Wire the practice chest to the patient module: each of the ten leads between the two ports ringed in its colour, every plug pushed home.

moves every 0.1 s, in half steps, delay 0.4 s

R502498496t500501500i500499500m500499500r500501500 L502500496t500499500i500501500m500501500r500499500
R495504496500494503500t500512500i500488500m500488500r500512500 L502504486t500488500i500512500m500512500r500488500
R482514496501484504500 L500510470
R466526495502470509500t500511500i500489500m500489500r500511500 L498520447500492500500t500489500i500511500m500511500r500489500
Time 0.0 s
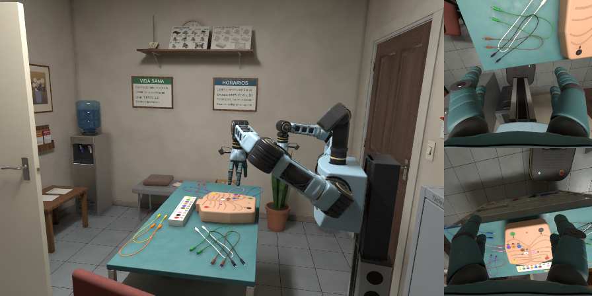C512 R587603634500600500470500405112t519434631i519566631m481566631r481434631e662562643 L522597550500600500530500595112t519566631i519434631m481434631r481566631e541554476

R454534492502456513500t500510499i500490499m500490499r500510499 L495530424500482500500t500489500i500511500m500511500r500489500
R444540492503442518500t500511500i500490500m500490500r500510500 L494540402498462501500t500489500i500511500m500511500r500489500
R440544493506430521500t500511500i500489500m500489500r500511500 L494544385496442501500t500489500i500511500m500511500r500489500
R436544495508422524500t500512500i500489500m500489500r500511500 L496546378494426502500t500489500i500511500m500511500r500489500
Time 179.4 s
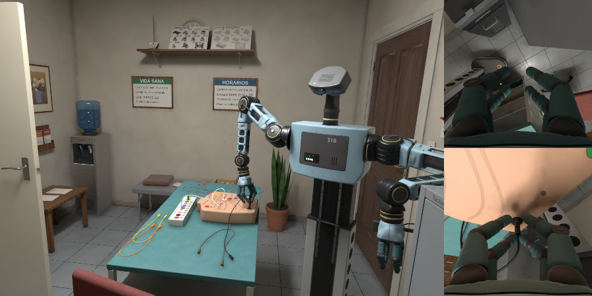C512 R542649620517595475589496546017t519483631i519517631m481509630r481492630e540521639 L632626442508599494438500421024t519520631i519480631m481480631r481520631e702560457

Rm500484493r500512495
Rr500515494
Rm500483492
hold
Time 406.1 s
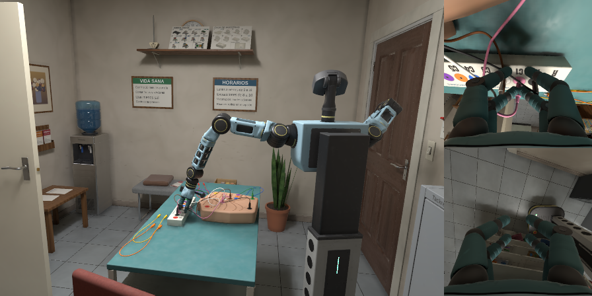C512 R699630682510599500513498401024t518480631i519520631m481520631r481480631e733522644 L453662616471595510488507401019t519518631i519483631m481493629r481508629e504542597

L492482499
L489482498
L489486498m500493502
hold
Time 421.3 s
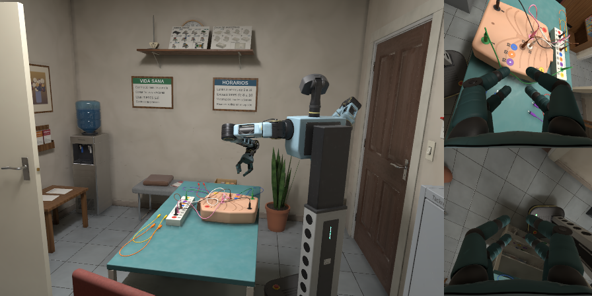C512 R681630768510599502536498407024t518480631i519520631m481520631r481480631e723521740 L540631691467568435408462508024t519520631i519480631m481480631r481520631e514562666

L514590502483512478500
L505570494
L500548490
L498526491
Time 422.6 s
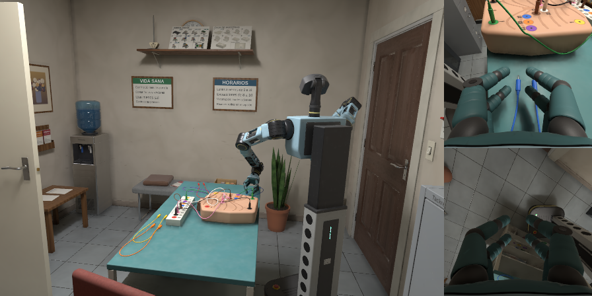C512 R682630768510599502536498407024t518480631i519520631m481520631r481480631e723521740 L551663698469553421407500536024t519520631i519480631m481480631r481520631e538581695

L500526493492498503500
hold
L499506496
hold
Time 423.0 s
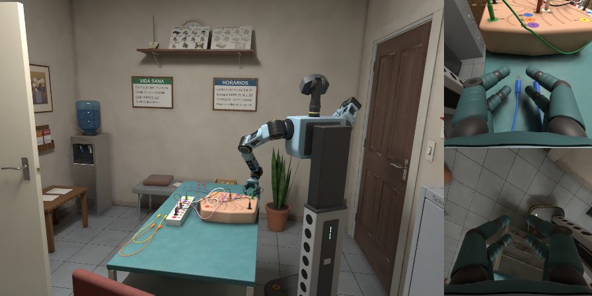C512 R682630768510599502536498407024t518480631i519520631m481520631r481480631e723521740 L550668696469546416406500534024t519520631i519480631m481480631r481520631e544587696

hold
Lt500496500i500504500m500505500r500495500
L498500497
Lt500496500i500504500
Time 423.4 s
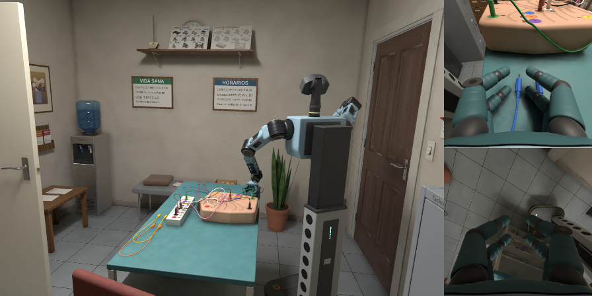C512 R682630768510600502536498407024t518480631i519520631m481520631r481480631e723521740 L550671695470542414406500533024t519520631i519480631m481480631r481520631e548591696

Lt500496500i500504500m500506500r500494500
Lt500496500i500504500m500505500r500494500
L500500497t500496500i500504500m500505500r500494500
Lt500495500i500504500m500506499r500493499
Lt500496500i500504500m500506499r500493499
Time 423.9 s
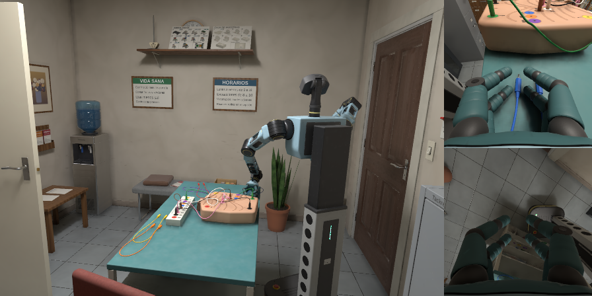C512 R682631768510600502536498407024t518480631i519520631m481520631r481480631e723521740 L550671695470542415406500534016t519516631i519483631m481484631r481517631e548590696

Lt500495500i500504500m500501499r500498499
Lt500505500i500495500m500507497r500495499
Lt500508500m500514492r500484492
Lm500514493r500484493
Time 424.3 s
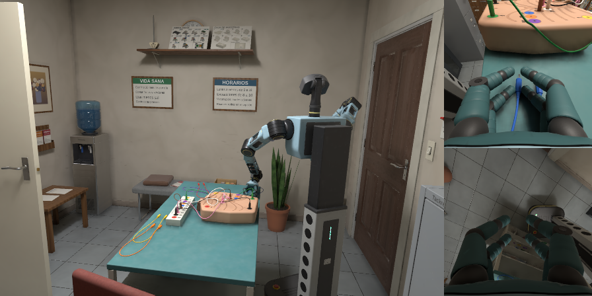C512 R682630768510600502536498407024t518480631i519520631m481520631r481480631e723521740 L550671695469542415406500534008t519511631i519487631m481488631r481514632e548590696

Lm500512494
hold
hold
hold
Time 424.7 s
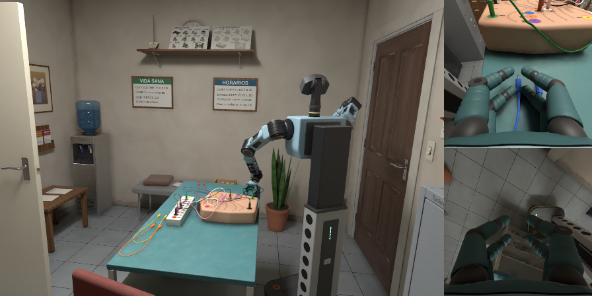C512 R682630768510600502536498407024t518480631i519520631m481520631r481480631e723521740 L550671695469542415406500534013t519514631i519485631m481490630r481513632e548590696

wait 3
L499482496502500499500
L498460494503500498500
L492436486512500493500
L488418477522500489500
L481404464534500485500
L477394455541500482500
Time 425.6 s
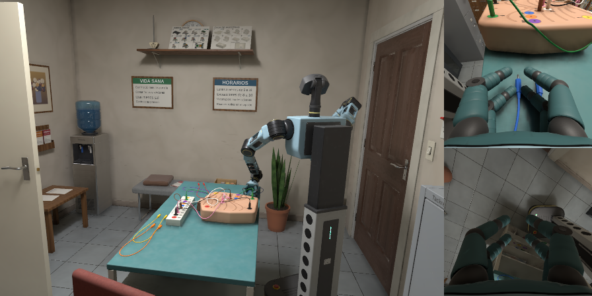C512 R682630768510600502536498407024t518480631i519520631m481520631r481480631e723521740 L550671695469542415406500534017t519517631i519483631m481490630r481512631e547590696

L473392448548500477500
L472392446551500475500
L469398446554500475500
L463402447554500475500
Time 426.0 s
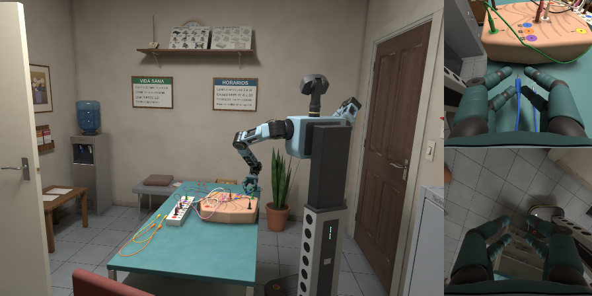C512 R682631769510600502536498407024t518480631i519520631m481520631r481480631e723521740 L548658692472554421406501534017t519517631i519483631m481490630r481512631e531576690

L448414454556500475500
L432428459558502474500
L420458453561502475500
L419484438560502477500e627544276
